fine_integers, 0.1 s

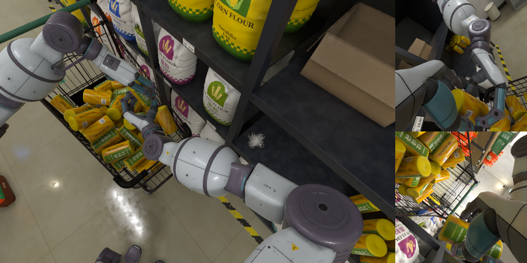R 690 156 1039, 94 34 -1, -34 93 -16, 51, tips 22 24 153, 30 95 155, 5 95 154. L 677 160 1105, 33 -5 -94, 0 100 -5, 76, tips 22 -7 154, 30 -105 155, 6 -103 155. Base. Camera 348 -226 1675, 42 19 -89, 44 -90 2
69038,15649,103920,-4012,15300,1455,5080,2242,2399,15294,3004,9543,15456,541,9494,15431,67729,16040,110456,-113,27992,-719,7629,2157,-714,15353,3029,-10487,15482,613,-10281,15454,0,0,0

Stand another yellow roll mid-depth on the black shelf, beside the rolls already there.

69001,15634,104013,-4008,15293,1459,3573,2344,4672,14793,2972,8115,15161,553,8595,15223,67692,16038,110530,-112,27994,-717,9308,2158,236,15353,3029,-11411,15483,613,-11383,15456,1,10,4
